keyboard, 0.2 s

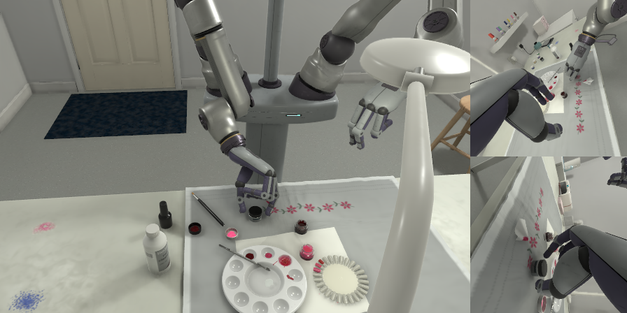R 57 596 582, -8 77 -64, 95 -13 -27, 22, tips 17 20 137, 25 81 138, 5 36 99, -11 30 88. L 300 421 637, -4 100 -4, 81 5 58, 50, tips 17 -19 137, 26 -85 138, 6 -85 138, -11 -30 88. Camera 1372, 1 60 80, 100 -1 0

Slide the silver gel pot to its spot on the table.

R> f1 x1
